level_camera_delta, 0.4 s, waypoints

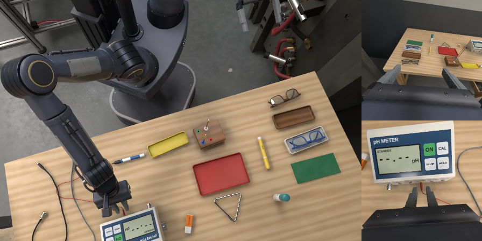R -203 981 -37, 15 87 -47, -95 0 -30, 22. L 272 782 558, 27 47 -84, -95 -2 -32, 110. Camera 1022, 0 96 27, 100 0 0

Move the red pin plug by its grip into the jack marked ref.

R502510494501501500500 L500499501500500500500
